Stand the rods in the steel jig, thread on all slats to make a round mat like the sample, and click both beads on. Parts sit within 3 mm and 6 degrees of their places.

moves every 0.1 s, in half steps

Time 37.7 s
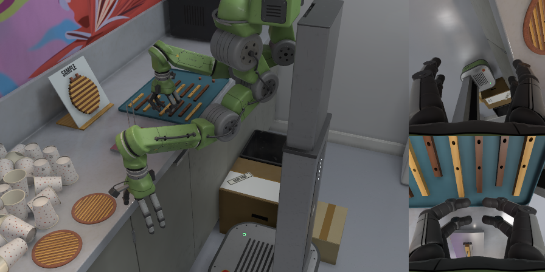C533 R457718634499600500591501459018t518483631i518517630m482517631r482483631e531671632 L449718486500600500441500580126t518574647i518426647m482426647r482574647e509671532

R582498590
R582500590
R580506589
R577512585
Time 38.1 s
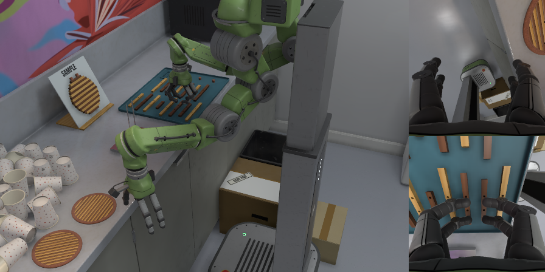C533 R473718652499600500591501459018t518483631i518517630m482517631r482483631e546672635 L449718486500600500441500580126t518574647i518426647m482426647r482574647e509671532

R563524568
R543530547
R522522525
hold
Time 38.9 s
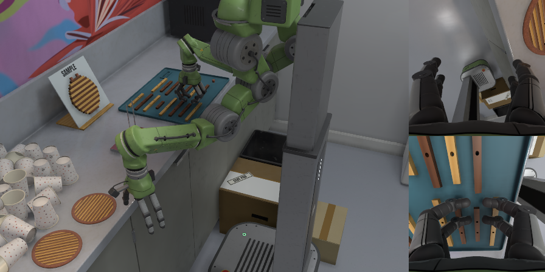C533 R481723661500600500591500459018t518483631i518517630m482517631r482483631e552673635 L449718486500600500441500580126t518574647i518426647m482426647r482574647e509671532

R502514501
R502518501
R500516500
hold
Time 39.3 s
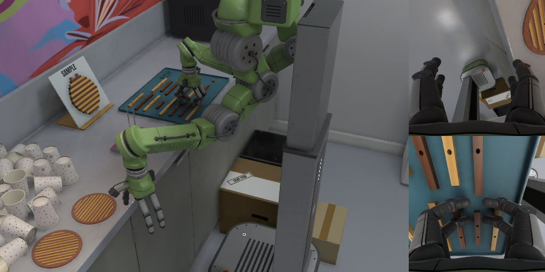C533 R480727661500600500591500459018t518483631i518517630m482517631r482483631e552675635 L449718486500600500441500580126t518574647i518426647m482426647r482574647e509671532

hold
hold
R504500501t500505500i500495500m500495500r500505500
hold
Rt500505500m500495500r500505500
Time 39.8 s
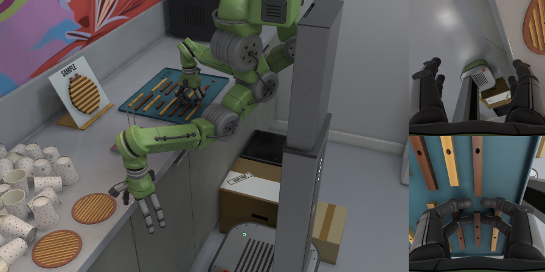C533 R480727661500600500591500459010t518487631i518513630m482513631r482487631e552675635 L449718486500600500441500580126t518574647i518426647m482426647r482574647e509671532

Rt500504500i500495500m500495500r500505500
Ri500495500m500495500r500505500
Rt500503500i500495500m500499500r500500499
Rt500504500i500495500m500500499r500500499
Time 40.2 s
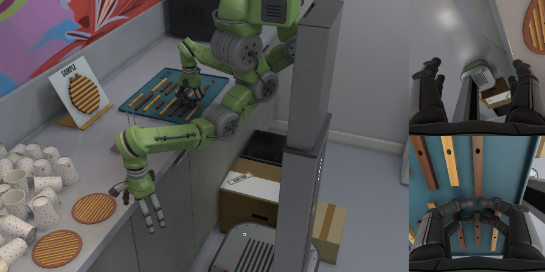C533 R480727661500600500591500459001t518491631i518508630m482512632r482488631e552675635 L449718486500600500441500580126t518574647i518426647m482426647r482574647e509671532

Rt500504500i500495500
Rt500504500
Rt500500499i500498499m500497499r500502499
Rt500500498i500498498m500495498r500503499
Rt500501498i500496497m500494498r500504498
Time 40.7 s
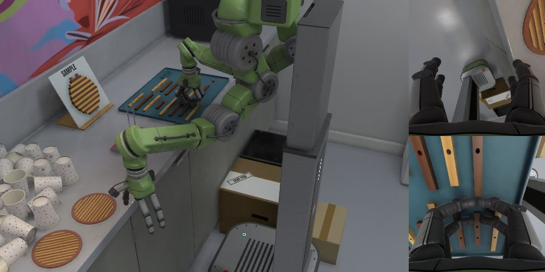C533 R480727661500600500591500459000t518492630i518506630m482511631r482488630e552675635 L449718486500600500441500580126t518574647i518426647m482426647r482574647e509671532

Ri500497498r500504499
hold
R501486498t500502499
R497460497
R479438486
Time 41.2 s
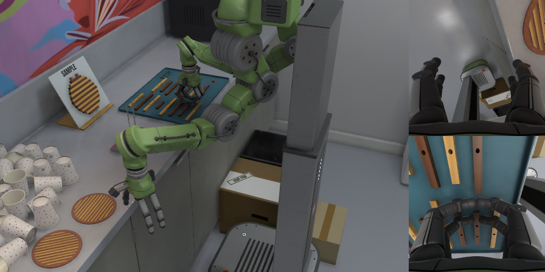C533 R480724660500600501591500459000t518492630i518505630m482510631r482488631e552674635 L449718486500600500441500580126t518574647i518426647m482426647r482574647e509671532

R454428469m500496498
R434430453
R425432447
R423434446
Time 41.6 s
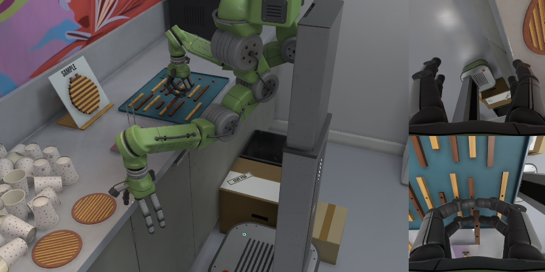C533 R468709652500600501591500459000t518492630i518505630m482510631r482488631e541667637 L449718486500600500441500580126t518574647i518426647m482426647r482574647e509671532

R423434448
R423434448
R423434446
R423434446
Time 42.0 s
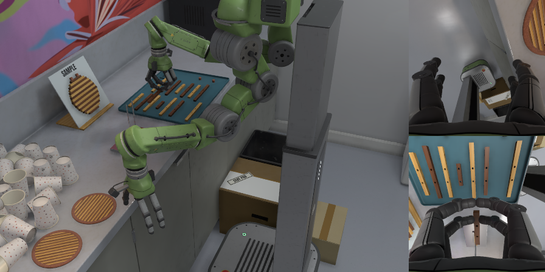C533 R451696641501600501591500459000t518492630i518505630m482510631r482488631e524657635 L449718486500600500441500580126t518574647i518426647m482426647r482574647e509671533

R423434446
R431438440
R443442427
R466456410
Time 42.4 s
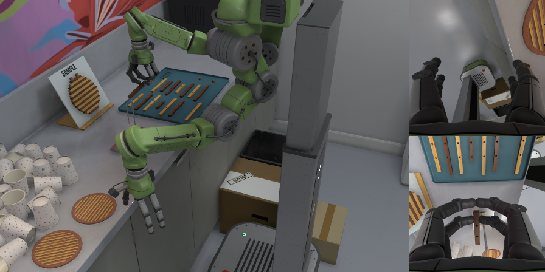C533 R436684628501600501591499459000t518492630i518505630m482510631r482488631e509646630 L449718486500600500441500580126t518574647i518426647m482426647r482574647e509671533

R494474397
R515488403
R524496424
R519500451
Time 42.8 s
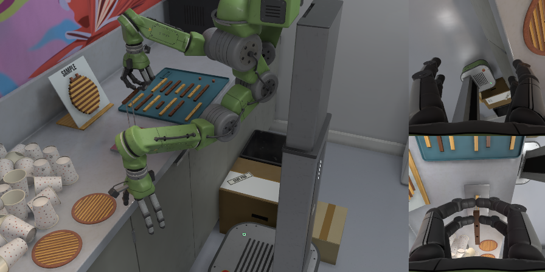C533 R437680609500600501591500459000t518492630i518505630m482510631r482488631e508644622 L449718486500600500441500580126t518574647i518426647m482426647r482574647e509671533

R511502480
Ri500498499
hold
Rt500501499
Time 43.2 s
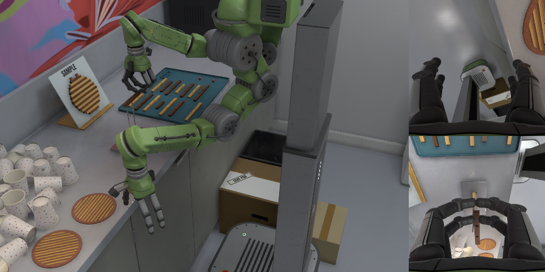C533 R438681606500600501591500459000t518492630i518505630m482510631r482488631e509644621 L449718486500600500441500580126t518574647i518426647m482426647r482574647e509671533

hold
R502498501
R492498500
R482500499
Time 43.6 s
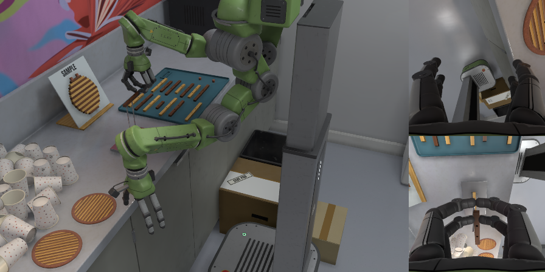C533 R437680606500600501591500459000t518492630i518505630m482510631r482488631e508644621 L449718486500600500441500580126t518574647i518426647m482426647r482574647e509671533

R484504498
R492508500
R500510500
R504512501
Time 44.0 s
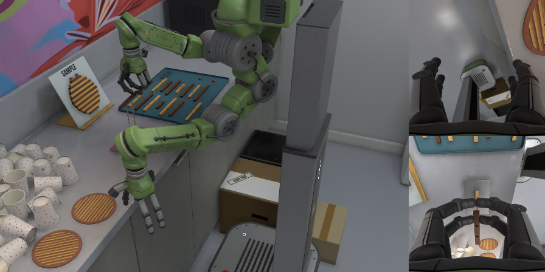C533 R434682606500600501591500459000t518492630i518505630m482510631r482488631e505645621 L449718486500600500441500580126t518574647i518426647m482426647r482574647e509671533

R506512502
R504510501
hold
hold
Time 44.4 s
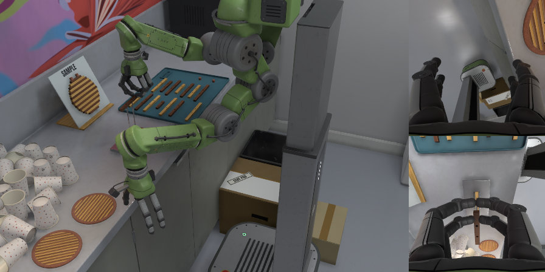C533 R434684606500600501591500459000t518492630i518505630m482510631r482488631e505647621 L449718486500600500441500580126t518574647i518426647m482426647r482574647e509671533

hold
hold
R504522501
R504546501e504526501
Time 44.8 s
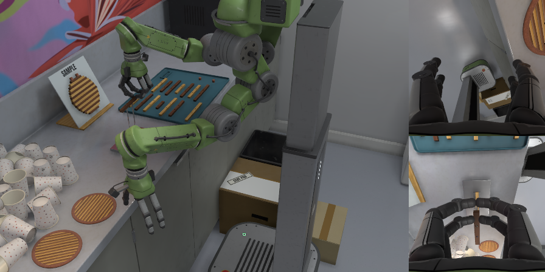C533 R434688606500600501591500459000t518492630i518505630m482510631r482488631e506648621 L449718486500600500441500580126t518574647i518426647m482426647r482574647e509671533

R503570503
R503582503500502500500
R504590501t500502500i500497499
R504588501
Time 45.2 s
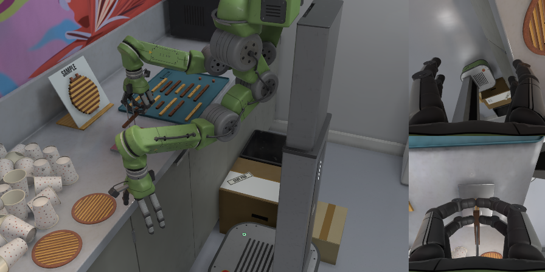C533 R434704606501600501591500459000t518492630i518505630m482510631r482488631e507658621 L449718486500600500441500580126t518574647i518426647m482426647r482574647e509671533

R504580501t500502499
R504570501
R502550501i500498499
R504534501t500501499
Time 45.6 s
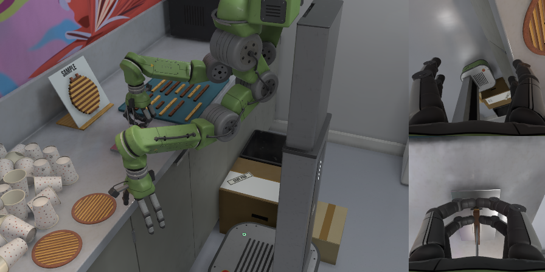C533 R434718606501600501591500459000t518492630i518505630m482510631r482488631e508666621 L449718486500600500441500580126t518574647i518426647m482426647r482574647e509671533

R502514501t500499499i500502499m500499498r500502498
Rt500494500i500508500m500503499r500498499
Rt500491500i500511500m500506499r500496499
R504498501m500507500r500495500
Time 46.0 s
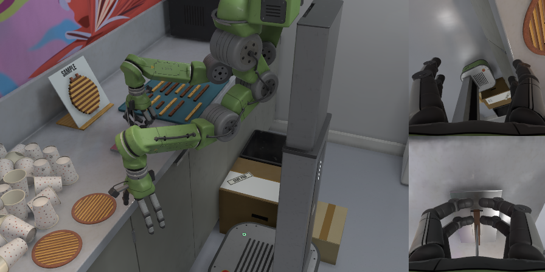C533 R434719606500600501591500459011t518486630i518513630m482514630r482486630e509667621 L449718486500600500441500580126t518574647i518426647m482426647r482574647e509671533

Rm500505500
hold
hold
Ri500501500
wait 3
R510488523
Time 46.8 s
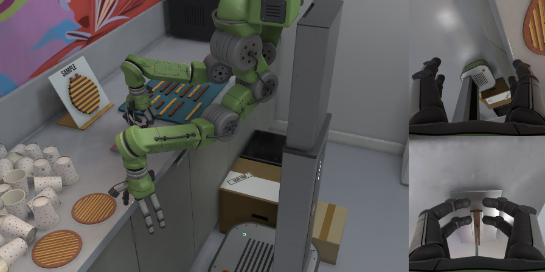C533 R434719606500600501591500459018t518483630i518517631m482517630r482483631e509667621 L449718486500600500441500580126t518574647i518426647m482426647r482574647e509671533

R515478552
R509480581
R498490601
R491498611
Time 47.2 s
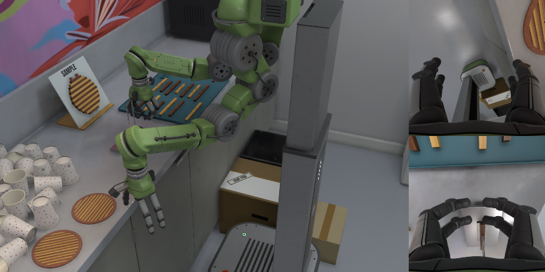C533 R435716620500600500591500459018t518483630i518517631m482517630r482483631e511667628 L449718486500600500441500580126t518574647i518426647m482426647r482574647e509671533

R485500612500498500500
R483502611
R485502612
R485500612
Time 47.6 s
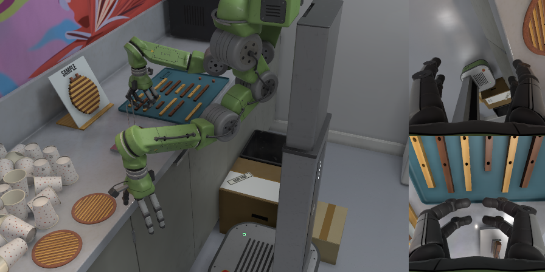C533 R432717643500600500591500459018t518483630i518517631m482517630r482483631e508665637 L449718486500600500441500580126t518574647i518426647m482426647r482574647e509671533

R486502614
R484502614
R485502612
R484508607
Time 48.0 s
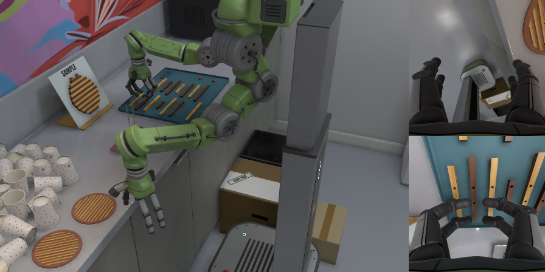C533 R428717667501600500591499459018t518483630i518517631m482517630r482483631e502661647 L449718486500600500441500580126t518574647i518426647m482426647r482574647e509671533

R485516602
R491524580
R495528557
R499520527
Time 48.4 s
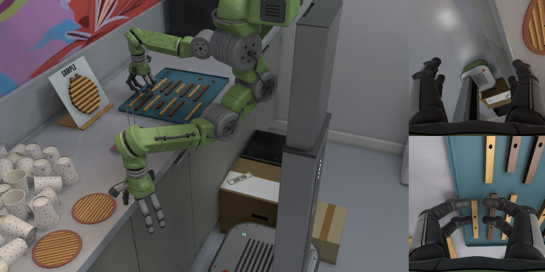C533 R426722684501600500591499459018t518483630i518517631m482517630r482483631e498657656 L449718486500600500441500580126t518574647i518426647m482426647r482574647e509671533

R500506508
hold
hold
hold
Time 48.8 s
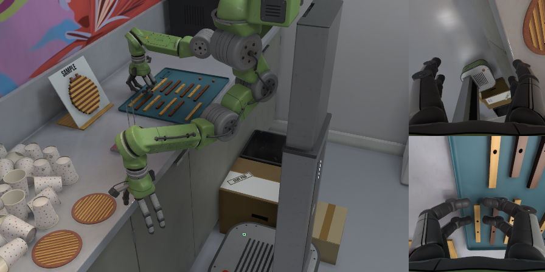C533 R425723685500600500591500459018t518483630i518517631m482517630r482483631e497657657 L449718486500600500441500580126t518574647i518426647m482426647r482574647e509671533

R504498501500498500500
R504504501
R502510501500500500500
R502516499
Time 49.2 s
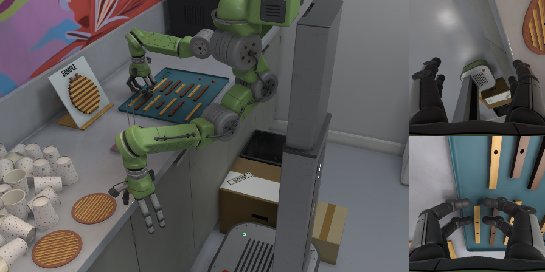C533 R425724685500600500592500460018t518483630i518517631m482517630r482483631e497657657 L449718486500600500441500580126t518574647i518426647m482426647r482574647e509671533

R502516499
R502512499
hold
hold
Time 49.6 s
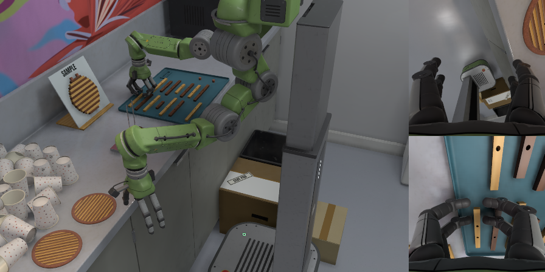C533 R425727685500600500592500460018t518483630i518517631m482517630r482483631e497658657 L449718486500600500441500580126t518574647i518426647m482426647r482574647e509671533

R504498501t500503500i500497500m500498500r500503500
Rt500505500i500495500m500496500r500505500
hold
Rt500504500i500495500m500496500r500505500
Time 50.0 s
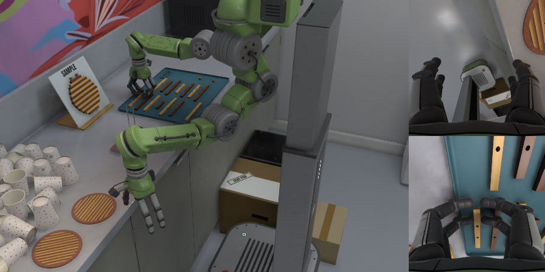C533 R425727685500600500592500460009t518487630i518513631m482514630r482487631e497658657 L449718486500600500441500580126t518574647i518426647m482426647r482574647e509671533

Rt500503500i500495500m500496500r500505500
Rt500503500i500495500m500496500r500505500
Rt500503500i500495500m500500501r500502500
Rt500503500i500495500r500500499
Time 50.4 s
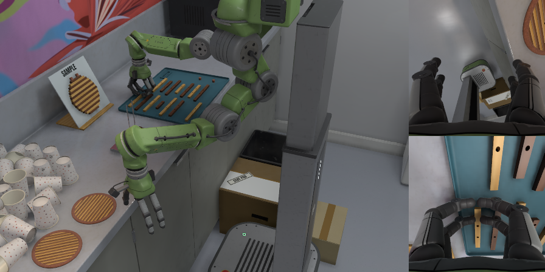C533 R425727685500600500592500460000t518491630i518507631m482513631r482490631e497658657 L449718486500600500441500580126t518574647i518426647m482426647r482574647e509671533

Rt500504500i500496500r500500499
Rt500504500
Rt500500499i500499499m500499499r500501499
Rt500500498i500496497m500496498r500504498
hold
Rt500502499i500496498
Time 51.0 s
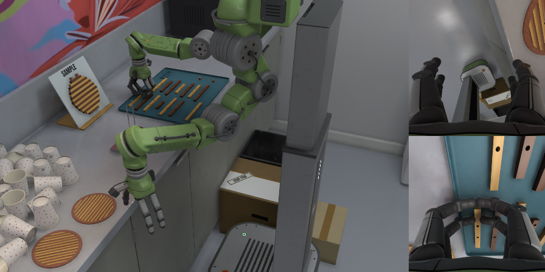C533 R425727685500600500592500460000t518492630i518505630m482512630r482489630e497658657 L449718486500600500441500580126t518574647i518426647m482426647r482574647e509671533

R502494501
R503472497
R503448488
R506430462
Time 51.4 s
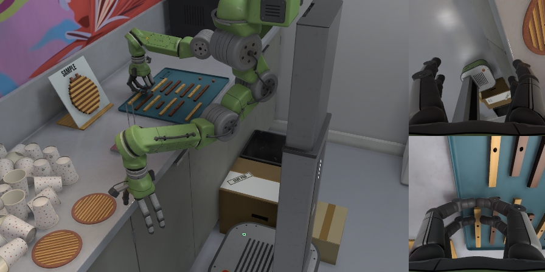C533 R425722684500600500592500460000t518492630i518505630m482512631r482490630e498657656 L449718486500600500441500580126t518574647i518426647m482426647r482574647e509671533

R511426435
R512426414
R512428410
R512430408
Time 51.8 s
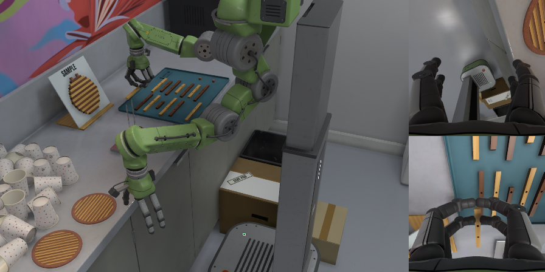C533 R427707668499600501592501460000t518492630i518505630m482512631r482490630e501656648 L449718486500600500441500580126t518574647i518426647m482426647r482574647e509671533

R512430410
R512430410
R512430408
R513432406499502498500t500501499
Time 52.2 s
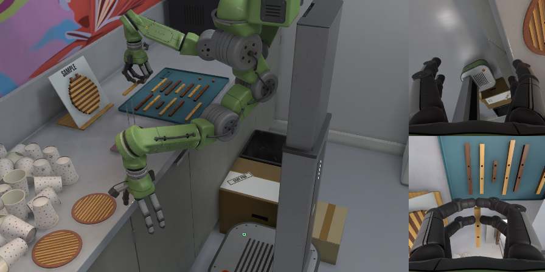C533 R429693650500600501592501460000t518492630i518505630m482512631r482490630e503651640 L449718486500600500441500580126t518574647i518426647m482426647r482574647e509671533

R513436404
R512446400i500497498
R511458395
R508474392
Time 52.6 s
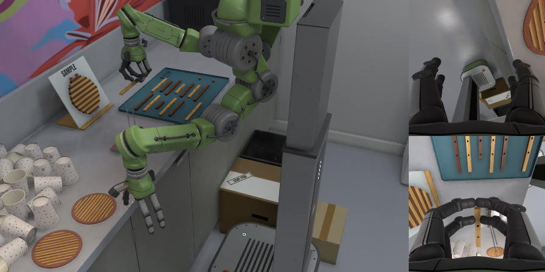C533 R431682629500600501591500459000t518492630i518505630m482512631r482490630e504644631 L449718486500600500441500580126t518574647i518426647m482426647r482574647e509671533

R508488392
R508498409
R507500434
R505500466
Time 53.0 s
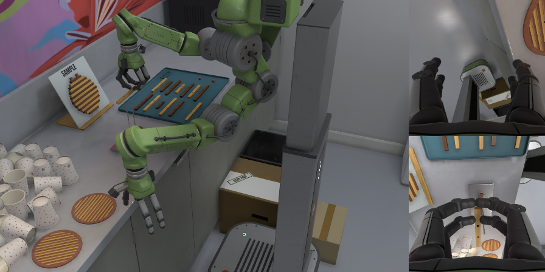C533 R431680610501600501591500459000t518492630i518505630m482512631r482490630e503644622 L449718486500600500441500580126t518574647i518426647m482426647r482574647e509671533

hold
hold
Rt500501499i500498498
hold
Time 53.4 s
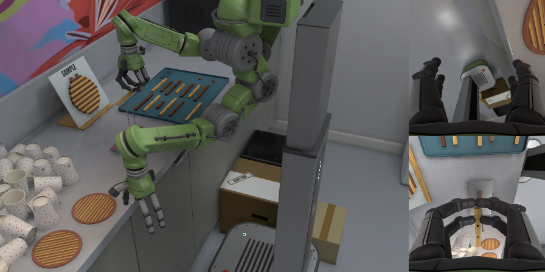C533 R431681609501600500591500459000t518492630i518505630m482512631r482490630e503644622 L449718486500600500441500580126t518574647i518426647m482426647r482574647e509671533

hold
R502498499i500498499
hold
Re510474501
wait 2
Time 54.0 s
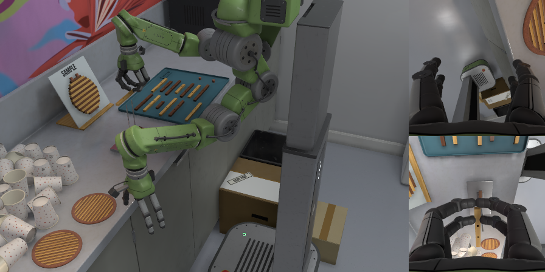C533 R431680609501600500591499459000t518492630i518505630m482512631r482490630e503644622 L449718486500600500441500580126t518574647i518426647m482426647r482574647e509671533

R510502492
R515504483499498502500
R514506485
R510506492e507498498 Le498502499
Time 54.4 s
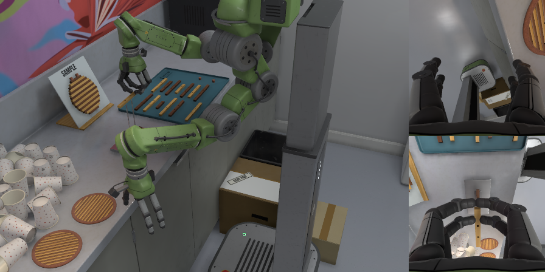C533 R433682606500600500592500460000t518492630i518505630m482512631r482490630e504645621 L449718486500600500441500580126t518574647i518426647m482426647r482574647e509671533

R504510499
R502512501
R503514503
R504510501e502500501 Le498502499
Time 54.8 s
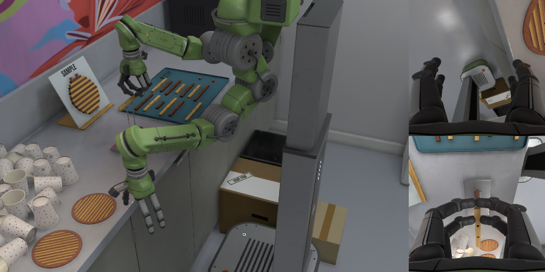C533 R433685606500600500591500460000t518492630i518505630m482512631r482490630e505646621 L449718486500600500441500580126t518574647i518426647m482426647r482574647e509671533

R504506501
hold
hold
hold
hold
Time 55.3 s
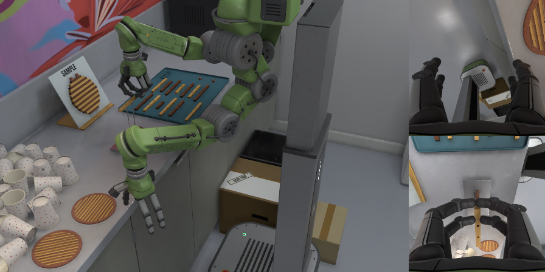C533 R433685606500600500591500460000t518492630i518505630m482512631r482490630e506646621 L449718486500600500441500580126t518574647i518426647m482426647r482574647e509671533

R502518501
R502542501
R504566501e504540501
R504576501500500500500e506546502
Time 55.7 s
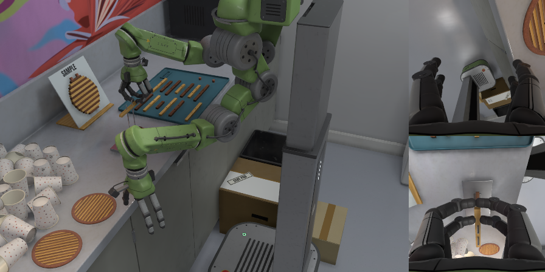C533 R433693606500600500592500460000t518492630i518505630m482512631r482490630e506651621 L449718486500600500441500580126t518574647i518426647m482426647r482574647e509671533

R504584501e510548503
R503582503
R503574503
R504566501i500497499
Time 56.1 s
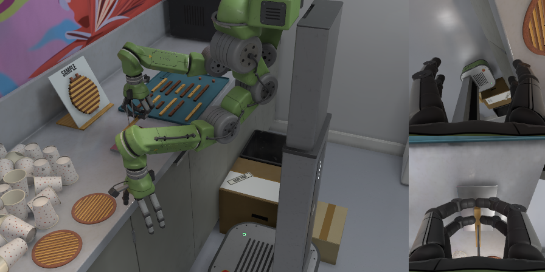C533 R433710606501600500592500460000t518492630i518505630m482512631r482490630e508660621 L449718486500600500441500580126t518574647i518426647m482426647r482574647e508672532

R502548501
R502530501
R502512501t500499500i500501499m500498499r500502499
Rt500494501i500508501m500502500r500497500
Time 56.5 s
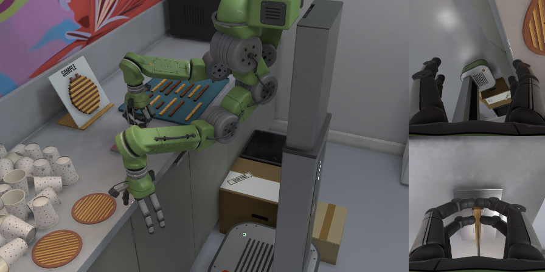C533 R433717606500600500591500460000t518491630i518505630m482512631r482490630e508664621 L449718486500600500441500580126t518574647i518426647m482426647r482574647e508672532

Rt500491501i500512500m500504500r500494500
Rt500493501i500511501m500505500r500493500
Rr500495500
Rt500499500
